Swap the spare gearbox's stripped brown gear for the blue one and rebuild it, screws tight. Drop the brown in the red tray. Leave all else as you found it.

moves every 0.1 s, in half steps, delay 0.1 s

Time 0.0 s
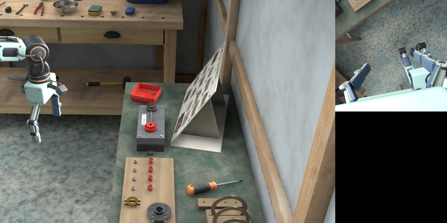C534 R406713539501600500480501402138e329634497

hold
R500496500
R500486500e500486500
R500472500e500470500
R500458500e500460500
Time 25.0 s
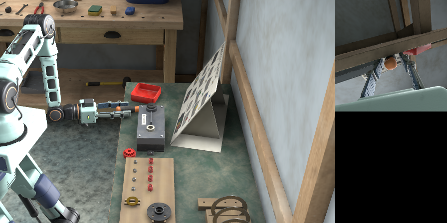C534 R458759636597506524476500597056e382668633

R500500498500500500460
R500500500500500500460
R500500500500500500460
R500500500500500500460
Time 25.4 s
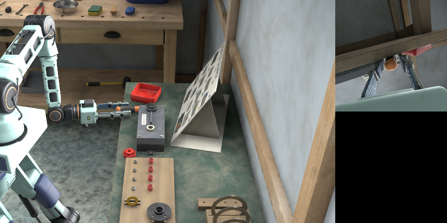C534 R458759636597506524476500597044e382668633

R500500500500500500467
hold
hold
hold
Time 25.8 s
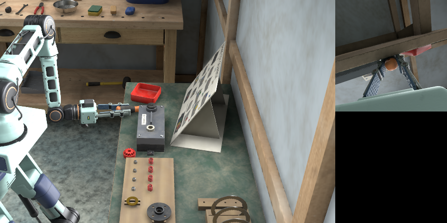C534 R458759636597506524476500597032e382668633

R500484500
R500464500
R500432500
R502406498
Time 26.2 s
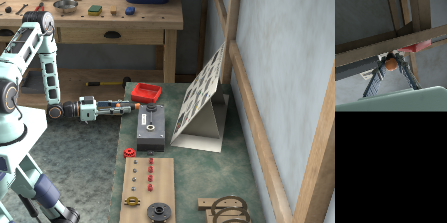C534 R458754636597506524476500597032e382664632

R508402492508506498500
R515410483520514495500
R528428469538526492500
R540442456552534491500
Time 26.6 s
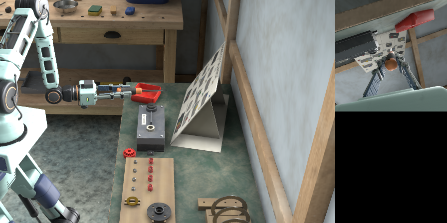C534 R460733634598503517483490598032e381645624

R547448448562540489500
R547448442568542489500
R543450440569544487500
R535454440567544485500e521476475
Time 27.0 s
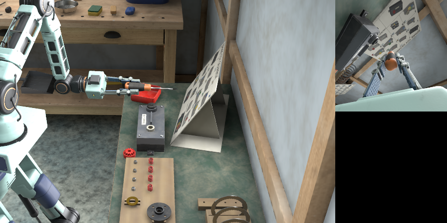C534 R470722622599496486510445583032e387640619

R527460443567542481500
R521466443567542479500
R517470443567542477500
R511474447565542475500
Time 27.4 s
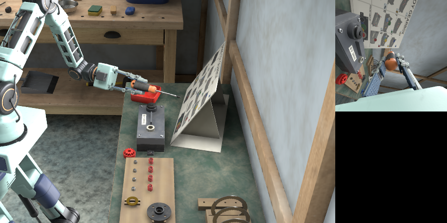C534 R477714609588500453521410539032e392634613

R506478454563544473500
R502480460561544471500
R498484462561544469500
R494488466561546469500
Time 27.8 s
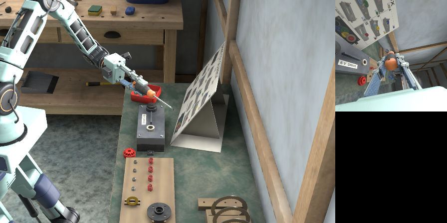C534 R478709599569513429506401487032e397630607

R493492474556548467500
R491492482554548467500
R492494490554550465500
R490492495554552465500
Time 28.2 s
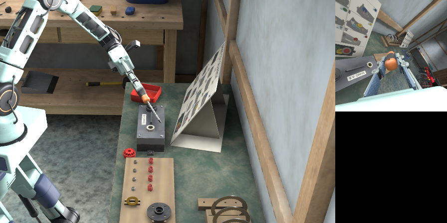C534 R476707594547534418472418450032e399626602

R490492502552554465500
R491492510550554467500
R493490516548556468500
R495488522548558468500
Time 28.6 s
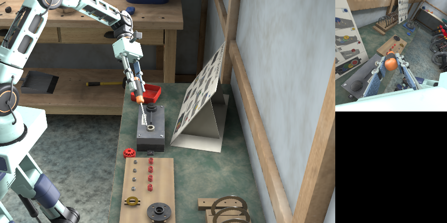C534 R474705596524558423432453443032e402623596

R497482530547558470500
R498478536547560472500
R502472542547562474500
R504470544543558478500
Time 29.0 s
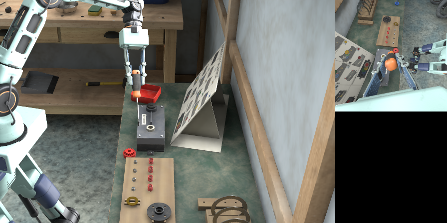C534 R473701602508581441405488471032e403620591

R503480528525536487500
hold
R500500500500500500500
hold
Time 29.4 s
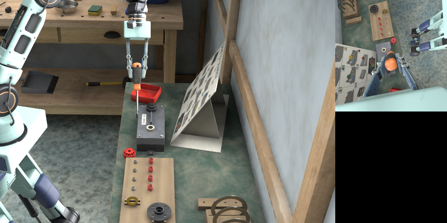C534 R474698607503589454400499492032e403618587

R500496504502504500500
R503478522520526493500
R508458542537552486500
R513442551545562484500
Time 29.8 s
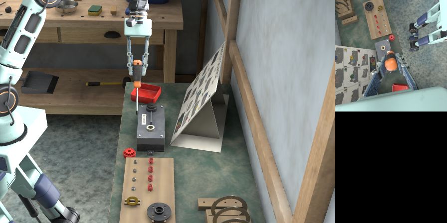C534 R474695611500593463400502505032e404618586

R515440553543560486500
R512452547536550490500
R510472536528540493500
R507502524518526495500
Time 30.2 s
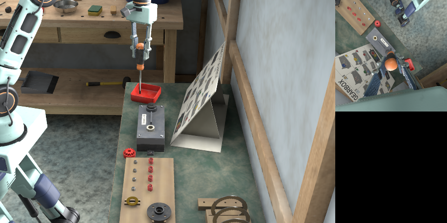C534 R477683621499600493411502546032e403615581

R503526512510514498500
R500534506
R500526502502502500500
R500514500
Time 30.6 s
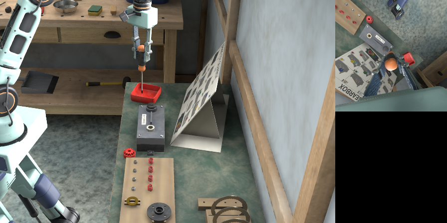C534 R478688624500600500416500554032e402614579

R500506500
hold
hold
hold
R500514504
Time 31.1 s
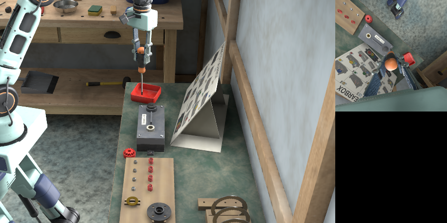C534 R478690624500600500416500555032e402614579

R500528508
R500534506
R500532502
R500526500
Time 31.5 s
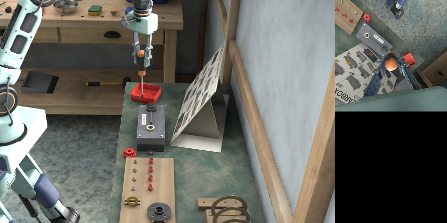C534 R478695625500600500416500555032e403615580

R500518500
R500508500
hold
hold
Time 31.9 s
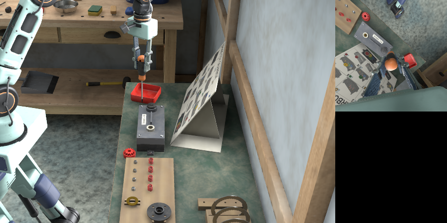C534 R478699625500600500416500555032e403615581

hold
R500502500
R500506500
R500508500
R500508500
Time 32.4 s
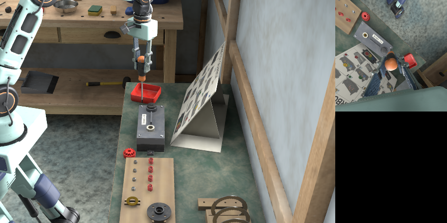C534 R478700625500600500416500555032e403615581

R500508500
R500508500
R500508500
R500508500
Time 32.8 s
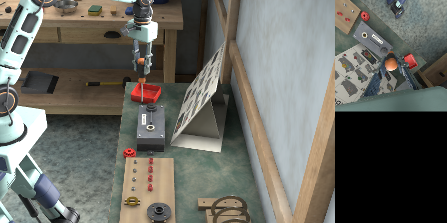C534 R478702625500600500416500555032e403615581

R500508500
R498508500
R498510500
R500500500
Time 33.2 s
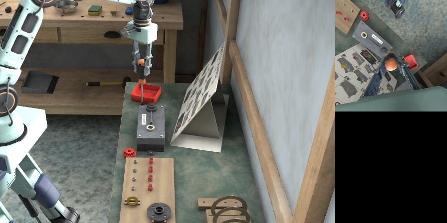C534 R478703625500600500416500555032e403615581

hold
hold
hold
hold
hold
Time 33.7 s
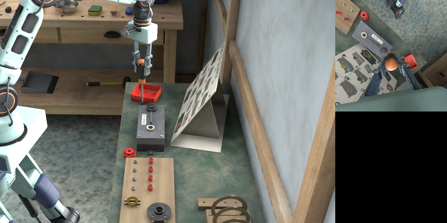C534 R478703625500600500416500555032e403615581

R498498498
R496498496
R498500498
R500504500
R500506500
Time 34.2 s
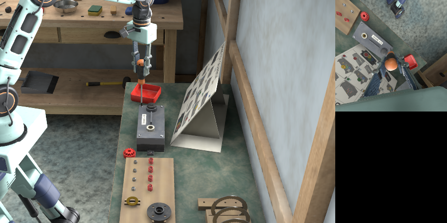C534 R477703625500600500416500555032e403615581

R500506500500496500500
R498506500500476500500
R498506500500450500500
R500506500500418502500
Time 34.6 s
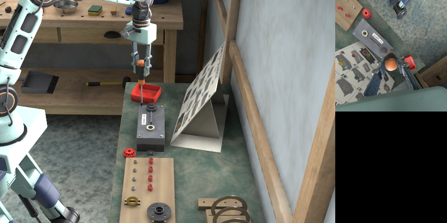C534 R477703625500600500410500544032e403615580

R498506500500392502500
R498504496502382502500
R498504496502380502500
R498504498500380502500
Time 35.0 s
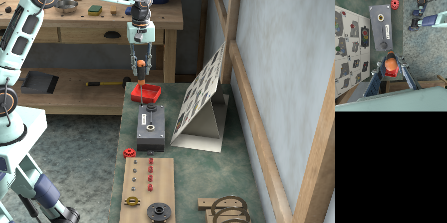C534 R477704624501600500406501467032e405614577

R500504498500378502500
R498504498500378502500
R498504498500380502500
R500504498500378502500
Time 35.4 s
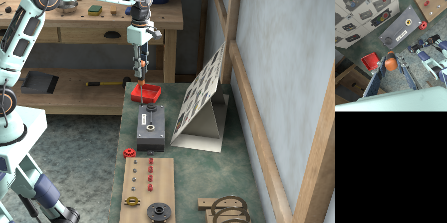C534 R477703624501600500467500406032e407614573

R502504498500380504500
R502504498500382504500
R500504498500380502500
R500504500500380502500
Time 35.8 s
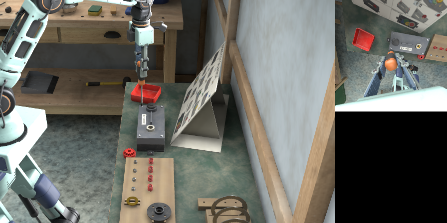C534 R477703624501600500553500415032e410614570

R500504498500380502500
R500504498500380502500
R500504500500380502500
R500504502498378502500
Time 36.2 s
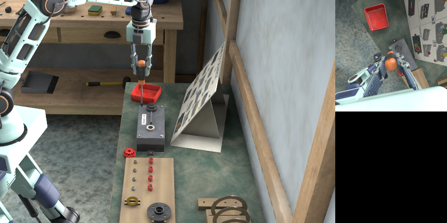C534 R477703624501600501599499489032e412615566

R504504504498380504500
R502504500500380504500
R500504498502380502500
R498504500502380502500
